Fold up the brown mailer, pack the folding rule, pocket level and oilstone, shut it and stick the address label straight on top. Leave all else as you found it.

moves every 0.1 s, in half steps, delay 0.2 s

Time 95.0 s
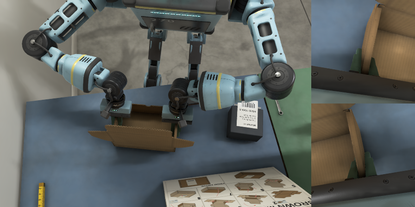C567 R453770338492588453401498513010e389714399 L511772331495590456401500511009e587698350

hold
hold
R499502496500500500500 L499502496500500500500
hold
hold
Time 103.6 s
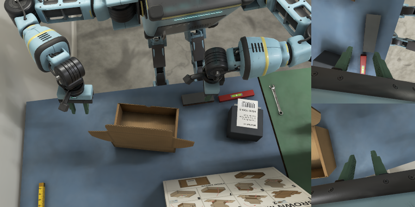C567 R423742346491597477400491501037e381692420 L540746365500600500500500600049e616680374

R445510407485486507500
R435514391484486508500
R437512388484488510500
R443510388488490508500
R445512388491492505500
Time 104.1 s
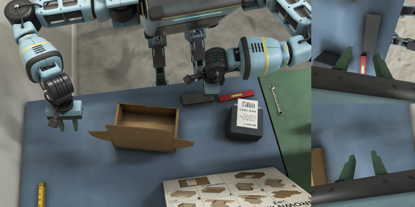C567 R412744327489594467401486493037e382692415 L540746365500600500500500600049e616680374

R449514386
R451514386496498501500
R453514387e538516413
R454514391
R460518402
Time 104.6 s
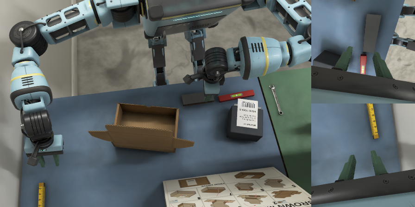C567 R397748297489592462402483489037e387698395 L540746365500600500500500600049e616680374

R465528417
R471540434
R479558450
R487550468
R495524487
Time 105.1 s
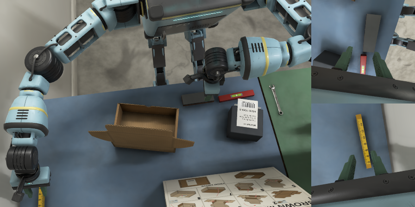C567 R388756274488592461402483489037e402702373 L540746365500600500500500600049e616680374

hold
hold
R499506498
R494538500
R491566503500502500500
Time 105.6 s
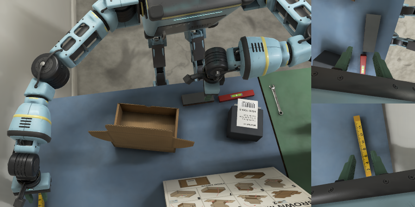C567 R387761271488591461402482489037e407705369 L540746365500600500500500600049e616680374

R491550503
R498516501
hold
R499500503500500500473
R498502501
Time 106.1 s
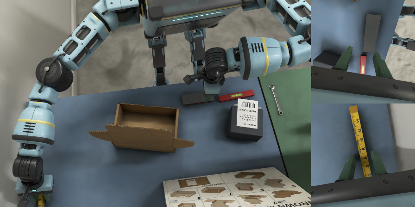C567 R385771272488591461402482490037e409709368 L540746365500600500500500600049e616680374

hold
hold
hold
hold
R501454502
R503410508e472454516
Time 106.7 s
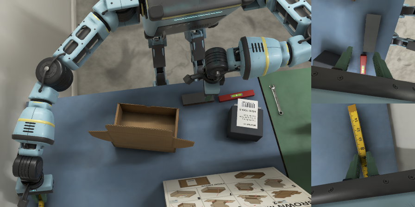C567 R385771272488591461402482490016e409710368 L540746365500600500500500600049e616680374

R511406526501498497500e459456535
R521434548501494496500e448474552
R524454566501494496500e442480571
R531466578502494493500e444480578
R537478591503492490500
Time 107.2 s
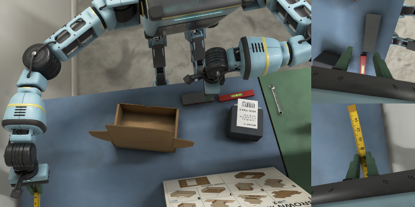C567 R388752279490591461402484488015e400702375 L541746365500600500500500600049e616680374

R541488602503490490500
R543494608503490490500
R543496608503490490500
R543494608503490490500
R543494608503490490500
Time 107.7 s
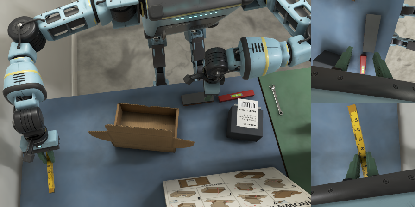C567 R398748306499593462402491480015e386696399 L540746365500600500500500600049e616680374

R545494607501490491500e487478591
R545494607503488490500e493480591
R543492608503490490500e499482591
R543494608503490490500e504484594
R543494608501490491500
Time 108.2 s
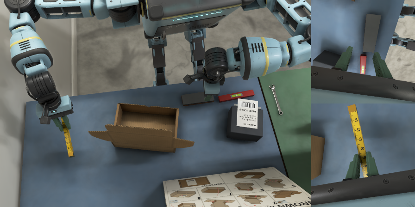C567 R410746335510593464404499471015e381690425 L540746365500600500500500600049e617680374

R540494600501490491500
R525496561503494495500
R509498520
hold
hold
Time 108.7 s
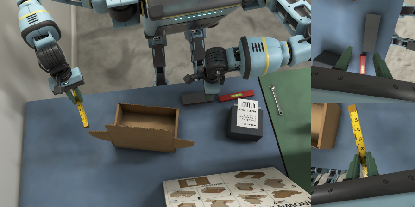C567 R419745358517593466407504465015e383685448 L541746365500600500500500600049e616680374

hold
R503500497 L502500499 B499500499
R508500491500498500500 L506500498500498500500 B498500497
R510500486500496500500 L511500496 B498499494
R514500480 L515500495500496500500 B497499491
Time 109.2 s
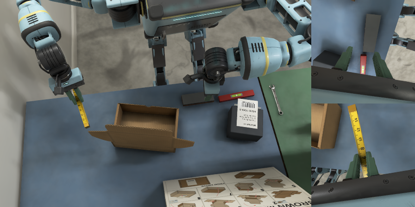C567 R419745358518593467407505464015e383685447 L540746365500600500500500600049e616680374

R519500475500496500500 L519500494500496500500 B495499489
R522500471500494500500 L521500495500494500500 B494498487
R526498470500494500500 L525500494500494500500 B494498486
R530500463498494501500 L528500490500494500500 B493498484
R534500457498492501500 L530500490500492500500 B492498482
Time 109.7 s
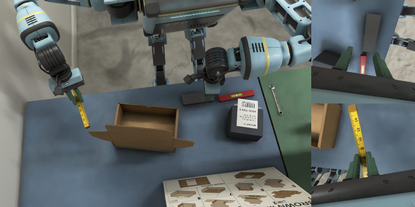C567 R419745357518593467407505464015e380687446 L541746365500600500500500600049e617681375

R536500456499492498500 L533500491500492500500 B491498480
R538500456499492498500 L535500490500492500500 B491498479
R539500453500492500500 L536500488500492500500 B490497478
R542500450500490500500 L538500487500490500500 B490497477
R541498448500490500500 L540500486500490500500e533496516 B490497477
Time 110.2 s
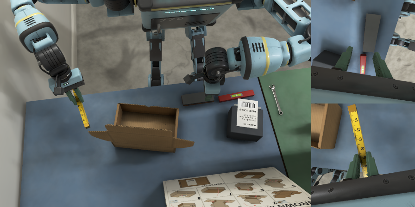C567 R419745357518593467407505464015e375690444 L541746365500600500500500600049e617681375

R542498450498492501500 L540500486500492500500 B490498477
R544498449498492501500 L540498486500492500500 B490498477
R542498450500490500500 L539498489500490500500 B490497477
R540500450500490500500 L537500490500490500500 B490497478
R536502452500492500500e512512437 L534502488499492498500 B490497479
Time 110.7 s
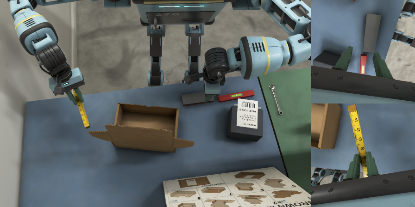C567 R420745357518593467407505464015e372696443 L541746365500600500500500600049e617681377

R536500456498492501500e512504443 L534500488499492498500 B491498480
R536500458498492501500 L532500489500492500500 B492498481
R533500461500494500500 L531500492500494500500 B492498482
R528498465500494500500 L527500491500494500500 B493498484
R523498469500494500500 L521500493500494500500 B494498486
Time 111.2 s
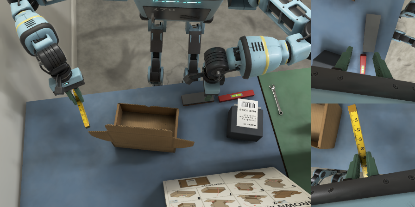C567 R419745357518593467407505464015e372699443 L541746365500600500500500600049e616682378

R521500474500496500500 L519500494500494500500 B495499488
R516500480500496500500 L515500495 B496499491
R511500483 L513500495500498500500 B497499493
R507500489 L508500497e503494503 B498499495
R504500494 L504500499
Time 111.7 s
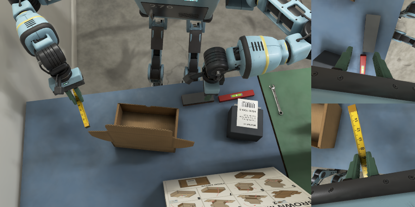C567 R419745358518593467407505464015e373700443 L541746365500600500500500600049e616683379

hold
hold
hold
hold
L542508511500492500500
L586518522500486500500
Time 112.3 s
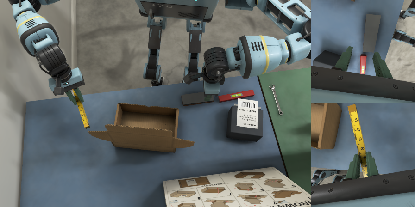C567 R419745357517593467407505464015e373700443 L541746365500600500501500600049e616682379

L604522526501484502500
L601524525501484502500
L592532522500484500500e578520573
L579540520499486498500e560516564
L558552514500490500500
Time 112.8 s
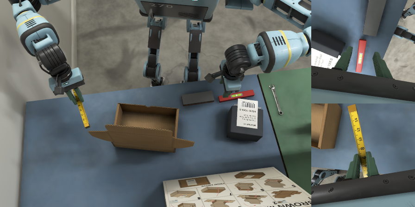C567 R419745357518593467407505464015e373700443 L561751370499600500489500599049e635687392

L537560509500494500500
L518540502
L504514501
hold
hold
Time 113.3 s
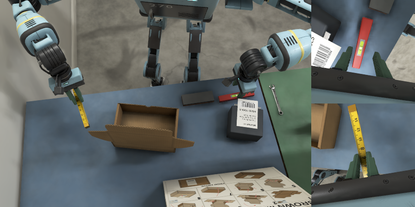C567 R419745357517593467407505464015e373701443 L575763374500600500481500598049e645693404

L504518499
L509538495
L511546494
L508542497
L504526499
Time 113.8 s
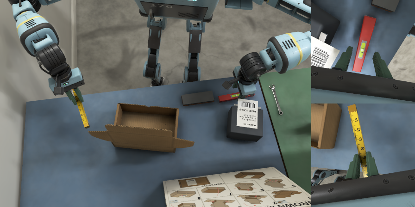C567 R419745357518593467407505464015e373701443 L576768373500600500481500598049e645694404

L502508499
hold
L500500500500500500469
hold
hold
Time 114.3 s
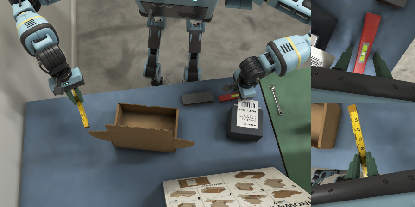C567 R419745357518593467407505464015e373701443 L577774373500600500481500598049e645696404

hold
hold
hold
hold
L500500500500500500490
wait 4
L496450499
L489404498500502500500e501462502
L466400493500506500500
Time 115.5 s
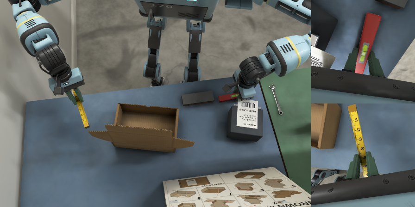C567 R419745357518593467407505464015e373701443 L577773373500600500481500598025e645696404

L441422488500510500500
L420444481500512500500
L403460476500514500500
L391472472500516500500
L385480465500516500500e396476423
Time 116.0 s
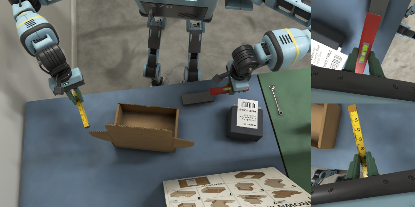C567 R419745357517593467407505464015e373701443 L562751369500600500489500599025e638687395

L384488457500514500500
L387492452498514501500
L389498447498512501500
L391500440498510501500e388500464
L391502435501508502500e387504473
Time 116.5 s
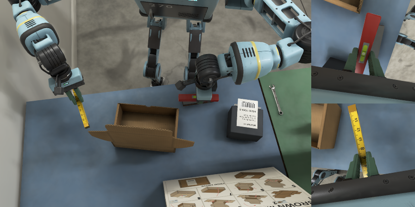C567 R419745357517593467407505464015e373700443 L534747359501600500502500600025e609683375

L393502433499506503500e386510482
L395504432498508501500e380516490
L403504438498508501500e384514499
L438504462
hold
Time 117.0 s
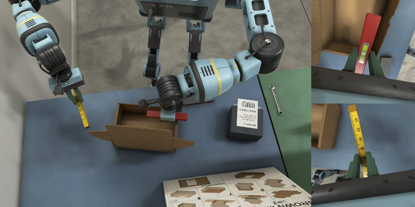C567 R419745357517593467407505464015e373700443 L501748341500600501511499599025e576685368

L503500495498500501500
hold
hold
L465508501
L431520502500498500500
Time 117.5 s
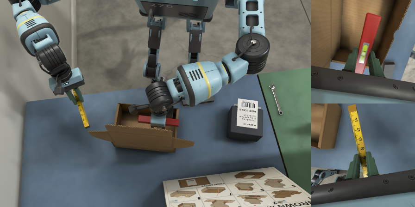C567 R419745357517593467407505464015e373700443 L496748337500600500512500599025e566686369

L430538505
L452554502
L477570500
L493576498e485538505
L498572501e491534503
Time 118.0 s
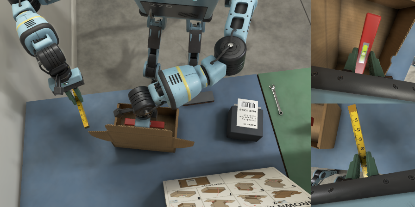C567 R419745357518593467407505464015e373700443 L482758338500600500511500599025e552692371

L500560500e495530504
L500536500
L499510498500500500510
L500500500500500500508
hold
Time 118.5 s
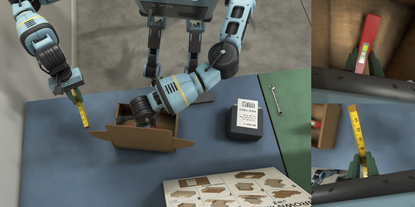C567 R419745357518593467407505464015e373700443 L482773338500600500511500599027e549701373

L500500500
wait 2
L500460500
R506500498500496500500 L501422502
R536500494500476500500 L508410506
R568500488500454500500 L519422513500498500504e530452490
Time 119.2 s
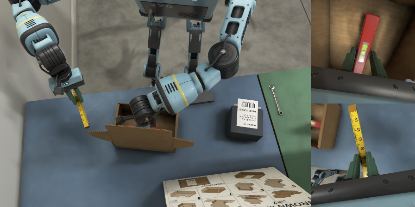C567 R419745357518593467407505464015e373700443 L482770338500600500511500599033e550700372

R582500485500446500500 L536438519e551456487
R583500484500444500500 L555456530500496500506e571460486
R582500487499444498500 L572472543502494499500
R582500487499444498500 L586484553502494499506
R582502487500446500500 L593494557500494500500
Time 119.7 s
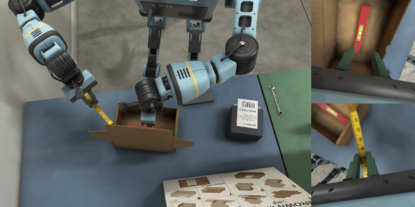C567 R433745355527593475424505435015e378702431 L487751341500600499510501600043e562687369

R582500487500444500500 L598496558500492500506
R580500488499444498500e551500438 L598498560502492499500e604486515
R572500488499448498500 L599496561502492499506e602484520
R542500494500468500500 L598496560502492499500
R514500497 L598498560502494499506
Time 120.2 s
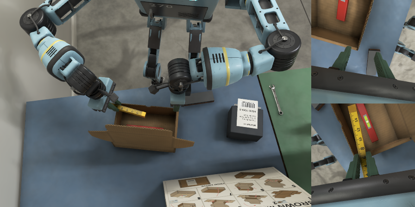C567 R456745351537593493468506405015e391704414 L511748356499600499503501600055e590683370

R500498500 L596498560502494499500
L589498556502492499500
L556498534
L520500510
hold
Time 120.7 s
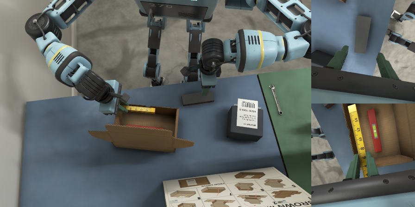C567 R464745350538592500487506401015e395704409 L540746374499600499496501600067e617682380

hold
hold
L501500502
hold
R501500502
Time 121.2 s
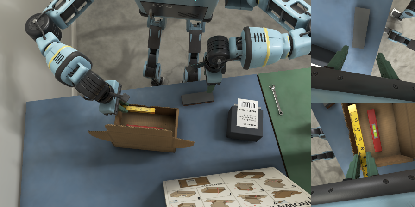C567 R464745350538593500487506401015e395704409 L543746375500600500495500600067e620682381

hold
hold
hold
R542506492
R578516488
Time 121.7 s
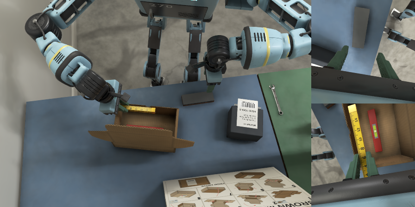C567 R464745350538593500487505401015e395704409 L543746375500600500495500600067e620682381

R581534489
R558550491
R530570496
R510580499e509532501
R503576501
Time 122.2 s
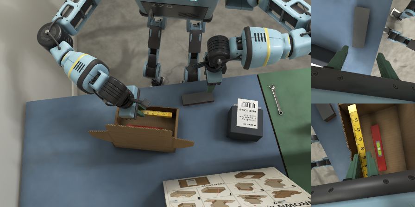C567 R480752348538593501487506401015e405708402 L543746375500600500495500600067e620682381

R500562500
R500538500
R500514500500500500510
R500500500500498500508
R499498498500500500504
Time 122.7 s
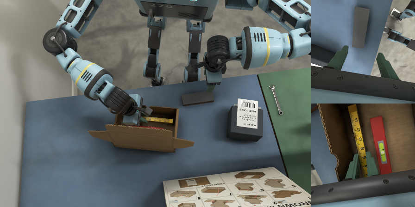C567 R481770348538593500487506401015e407716403 L543746375500600500495500600067e620682381

R498498488498500501500
R498498475498500501521
R497500472498500501500
R497500473498500501526
R497500478
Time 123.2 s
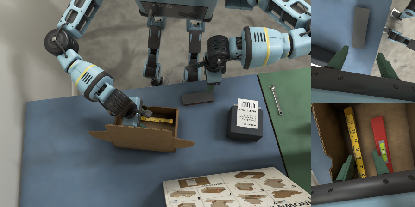C567 R480770344538593500487505401047e408716402 L543746375500600500495500600067e620682381

R498500482497500499525
R498500488
R499500496498500501500
hold
hold
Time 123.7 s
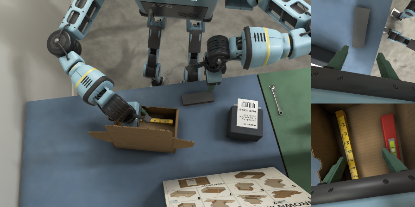C567 R480770339538592498488503401085e411716400 L543746375500600500495500600067e620682381

hold
R500458500 L478532486500492500500e473504484
R497418499e490456495 L458564476500484500500
R491404499500506500500 L461578479500486500500
R484410503503512501500 L475576487500490500500
R471418508505520503500 L490550495
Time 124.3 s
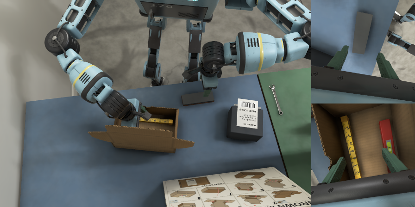C567 R480761339538593497487502401086e410712400 L538753373500600500489500599067e614684378

R456424508505530503500
R439432512507540502500e455458528 L500500500
R429438514507548502500
R422440514508552504500
R422442514510552503500
